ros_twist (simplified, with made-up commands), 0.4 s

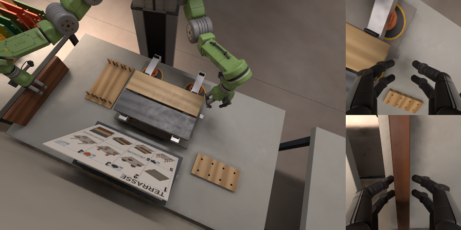R 467 -546 877, -1 0 -100, 27 96 0, 37, tips 18 -26 147, 18 27 147, -18 26 146, -18 -26 146. L 452 382 973, 0 1 -100, -17 98 1, 37, tips 18 26 147, 18 -27 147, -18 -26 146, -18 26 146. Base. Camera 802 174 1691, -34 1 -94, -12 99 6

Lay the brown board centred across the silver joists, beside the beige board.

right_twist: {linear: {x: -0.002, y: 0.001, z: -0.019}, angular: {x: 0.00, y: 0.00, z: 0.00}}
right_gripper: {position: 0.037}
right_thumb: {thumb_x: 0.000, thumb_y: 0.000, thumb_z: 0.000}
right_index: {index_x: 0.000, index_y: 0.000, index_z: 0.000}
right_middle: {middle_x: 0.000, middle_y: 0.000, middle_z: 0.000}
right_ring: {ring_x: 0.000, ring_y: 0.000, ring_z: 0.000}
left_twist: {linear: {x: 0.000, y: 0.000, z: 0.000}, angular: {x: 0.00, y: 0.00, z: 0.00}}
left_gripper: {position: 0.037}
left_thumb: {thumb_x: 0.000, thumb_y: 0.000, thumb_z: 0.000}
left_index: {index_x: 0.000, index_y: 0.000, index_z: 0.000}
left_middle: {middle_x: 0.000, middle_y: 0.000, middle_z: 0.000}
left_ring: {ring_x: 0.000, ring_y: 0.000, ring_z: 0.000}
cmd_vel: {linear: {x: 0.000, y: 0.000}, angular: {z: 0.000}}
